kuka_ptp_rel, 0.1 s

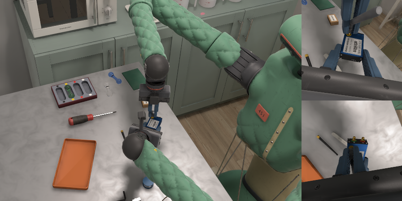R joints -47 114 65 136 109 -81 -168, 530 -268 131, 8 11 -99, -80 60 0, 9. L joints 92 17 -89 100 -32 66 -75, 560 -231 104, -70 -51 -49, -58 81 -1, 45. Torso joints 534. Camera 1140 473 1164, -44 -55 -71, -81 58 6

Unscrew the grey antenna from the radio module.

R: PTP_REL {A1 0.04, A2 -0.12, A3 -0.05, A4 0.10, A5 -0.03, A6 -0.02, A7 -0.01}
R: GRIP(28.6)
L: GRIP(35.1)
